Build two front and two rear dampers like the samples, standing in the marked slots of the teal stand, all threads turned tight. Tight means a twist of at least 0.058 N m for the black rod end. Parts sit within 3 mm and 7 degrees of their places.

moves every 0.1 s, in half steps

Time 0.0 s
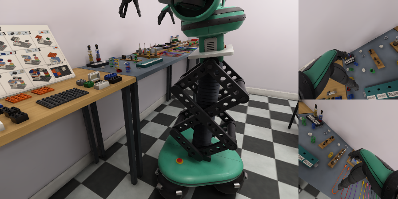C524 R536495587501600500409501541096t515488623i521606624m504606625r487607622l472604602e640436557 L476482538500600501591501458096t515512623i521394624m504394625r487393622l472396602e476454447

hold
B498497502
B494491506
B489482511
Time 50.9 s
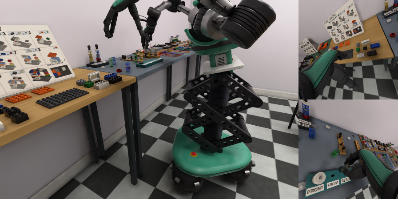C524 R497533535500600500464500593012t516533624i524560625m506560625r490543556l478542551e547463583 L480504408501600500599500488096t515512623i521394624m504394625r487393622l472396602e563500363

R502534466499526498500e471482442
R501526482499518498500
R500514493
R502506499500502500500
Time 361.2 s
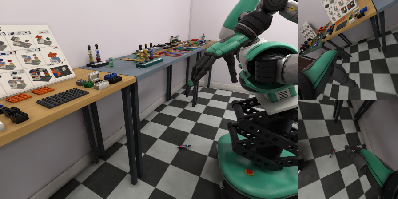C524 R597630561539592504409539489021t562593584i532628611m506629622r479633610l456604600e674536577 L549538369501600500599499488096t515512623i521394624m504394625r487393622l472396602e645524337

R505536504502498496500t507495502
R501516502
hold
hold
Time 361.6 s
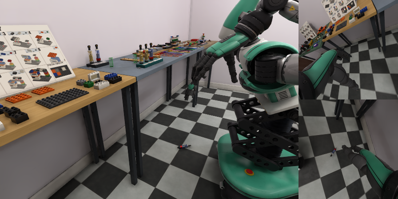C524 R598635561540591506409541488033t569588586i532630609m506640615r479633610l454611596e672538578 L550538369500600500599500488096t515512623i521394624m504394625r487393622l472396602e645524337

hold
R500500500i500499501m500501499r499504496l499501498
R502512503499500498500i499491506m500494504r500502498l501496502
R505530504500498497500m500494504r501494503l501495503
R510554507501496494500m500492505r501494503l502493505
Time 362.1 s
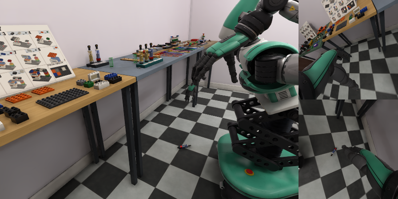C524 R599639562542591506410542487026t569588586i531622614m506635619r480628614l455607598e671540578 L550538369501600500599499488096t515512623i521394624m504394625r487393622l472396602e645524337

R514572509501496492500m500494503r501493503
R516582511503496490500m500500499r499510491l500499501
R516580511503494490500t499501500i500498501m500497502r499506494l500499501
R512562509t496503499i500496502m500493504r500497501l501497501
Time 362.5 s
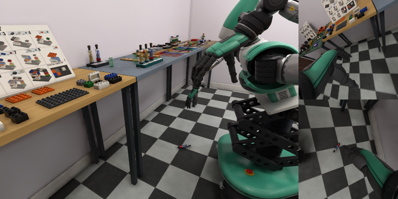C524 R602656564548587508414549485023t568588586i531621615m506631621r479631610l456604600e665548579 L550538369501600500599499488096t515512623i521394624m504394625r487393622l472396602e645524337

R509542506500498497500t494504498m500493504r501492505
R504520502500498497500i499497501
Rt504497501i500503498m500504498r500497502l499502499
Rl499502499
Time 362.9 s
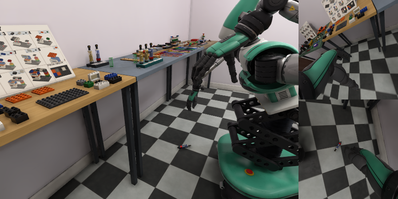C524 R603660565549587509415550484019t566590585i530619616m506627623r480623615l456602601e663552579 L550538369500600500599500488096t515512623i521394624m504394625r487393622l472396602e645524337

Rr500498501
R501500502500502500500i501506497m500507496r500504497l499505497
R501502502498506501500i502512492m500514491r499512492l497510493
R504504502496512501500i502517487m500518486r498518487l497513490
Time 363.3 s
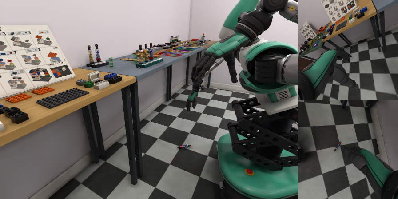C524 R603660565549587507414549486032t569587586i532629610m506639616r479631610l454610596e663551579 L550538369501600500599499488096t515512623i521394624m504394625r487393622l472396602e645524337

R508508504492522499500i502517485m500518483r498518484l497513488
R511510504489530498500i502513486m500515484r498514485l497511489
R511512504489532498500m500509490l498507492
R512512506489532498500
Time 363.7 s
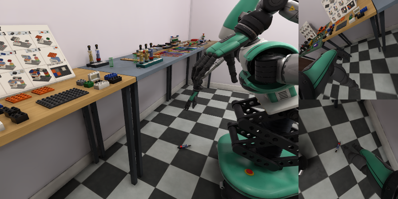C524 R605662565550586490413550500048t569587586i534643597m506657598r477648594l451623583e664551579 L550538369501600500599499488096t515512623i521394624m504394625r487393622l472396602e645524337

R512514503489532498500r500501499
R512512503489534498500
R512512503488534497500
R512512506489532498500
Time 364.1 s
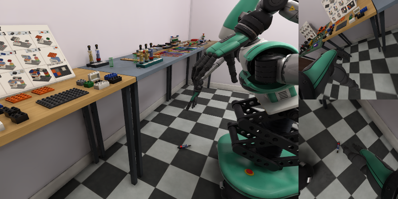C524 R608665565546584471416552517048t569587586i534643597m506657598r477648593l451622585e665551579 L550538369500600500599499488096t515512623i521394624m504394625r487393622l472396602e645524337

R512514503487532500500
R514514505487534500500
R514514505489534498500
R514512505489532498500
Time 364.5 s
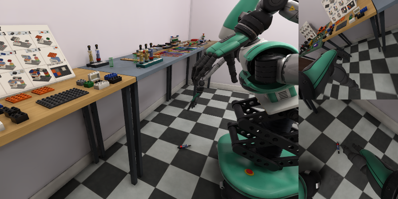C524 R610668565538580454423555532048t569587586i534643597m506657598r477648593l451622585e665551579 L550538369500600500599499488096t515512623i521394624m504394625r487393622l472396602e645524337

R515512504489532498500
R514512505489532498500
R515514504488532497500
R514514502488532497500
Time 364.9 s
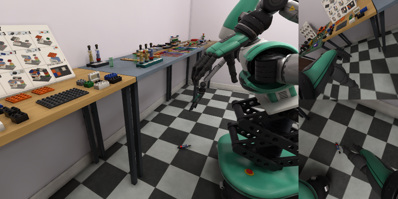C524 R613670566526575439433560544048t569587586i534643597m506657598r477648593l451622585e666552578 L550538369500600500599499488096t515512623i521394624m504394625r487393622l472396602e645524337

R514514502489534498500
R514514502487534500500
R517514502487532500500
R515514504489532498500
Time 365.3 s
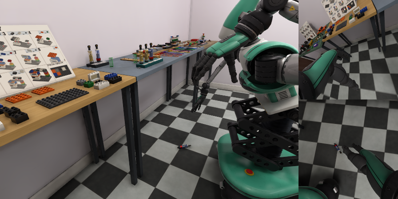C524 R615673566511569428445564553048t569587586i534643597m506657598r477648593l451622585e667552578 L550538369501600500599499488096t515512623i521394624m504394625r487393622l472396602e645524337

R514514502489532498500
R516514501489532498500
R516514501489534498500e500504500
R517514502489534498500e496504501
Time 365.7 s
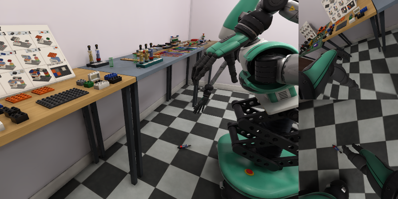C524 R618676565496563423458569559048t569587586i534643597m506657598r477648593l451622585e667554578 L550538369500600500599500488096t515512623i521394624m504394625r487393622l472396602e645524337

R516514501489534498500e502508499
R515516496490532500500
R520522493494528499500
R516524491497524500500
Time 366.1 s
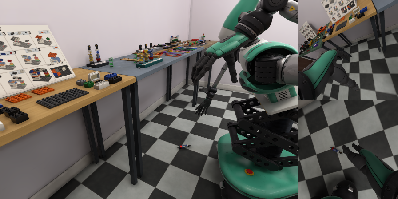C524 R621680565477558422474573563048t569587586i534643597m506657598r477648593l451622585e668556577 L550538369500600500599500488096t515512623i521394624m504394625r487393622l472396602e644525337

R517526490500524500500
R523532487500528500500
R528536487500532500500
R529538485500536500500
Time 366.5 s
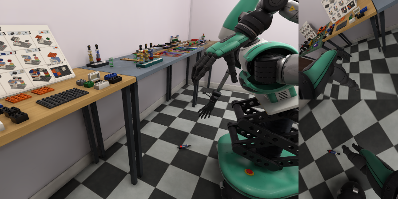C524 R625687562461558428487574567048t569587586i534643597m506657598r477648593l451622585e675562573 L550538369501600500599499488096t515512623i521394624m504394625r487393622l472396602e644524337

R529538485500536500500
R529538485500536500500
R528538484500536500500
R527538482500536500500
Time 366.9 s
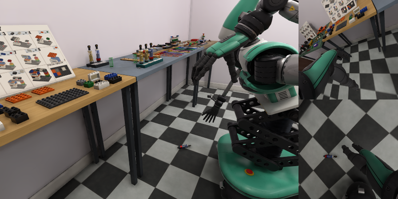C524 R630695559444558441505574567048t569587586i534643597m506657598r477648593l451622585e685570565 L550538369501600500599499488096t515512623i521394624m504394625r487393622l472396602e644524337

R527540482500536500500
R528540484500536500500
R527538482500534500500
R527538482500534500500
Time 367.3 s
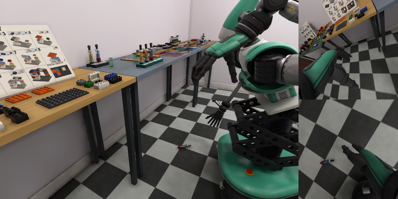C524 R635703557431558457522574564048t569587586i534643597m506657598r477648593l451622585e693579553 L550538369501600500599499488096t515512623i521394624m504394625r487393622l472396602e644524337

R527538482500536500500
R527538482500536500500
R526538481500536500500
R526540481500536500500
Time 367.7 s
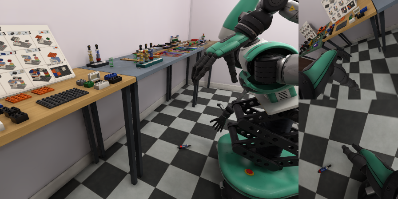C524 R640711554422558476537574556048t569587586i534643597m506657598r477648593l451622585e698588537 L550538369500600500599499488096t515512623i521394624m504394625r487393622l472396602e644524337

R524540482500536500500e498538424
R524538482502536499500e490536424
R524538482502536499500e485536421
R526538481500536500500
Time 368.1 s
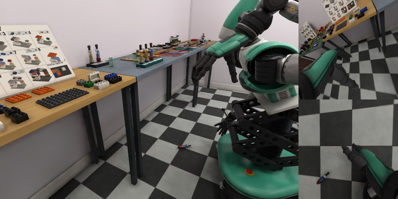C524 R645720551418558497551574545048t569587586i534643597m506657598r477648593l451622585e696596521 L550538369501600500599499488096t515512623i521394624m504394625r487393622l472396602e645524337

R524538482500534500500
R518530484500528500500
R510522487500520500500
R506510495
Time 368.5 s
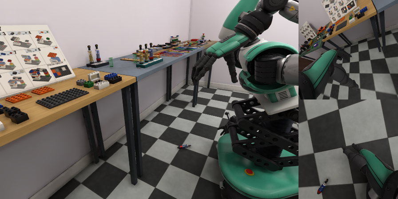C524 R648725549419558511557574536048t569587586i534643597m506657598r477648593l451622585e690602507 L550538369500600500599500488096t515512623i521394624m504394625r487393622l472396602e644524337

R503504498
hold
hold
hold
B504501500
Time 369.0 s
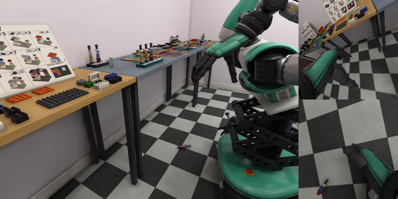C524 R648726548419558512558574535048t569587586i534643597m506657598r477648593l451622585e689602506 L550538369500600500599500488096t515512623i521394624m504394625r487393622l472396602e645524337

B510502500
B519504500
B527506500
B534508500
